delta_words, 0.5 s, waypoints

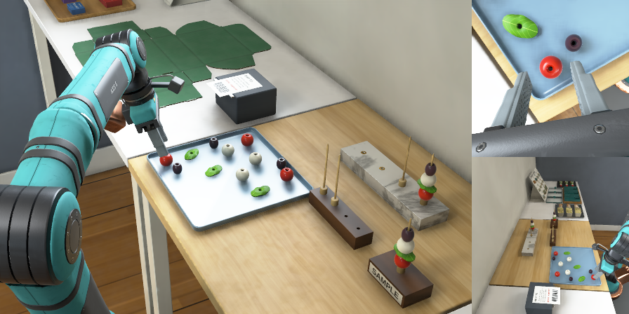R -159 775 1175, 29 95 3, 12 0 -99, 43. Camera 834, 0 57 82, 100 0 0

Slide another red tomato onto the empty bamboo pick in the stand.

R down 39 away 1 tipaway 0 close 6
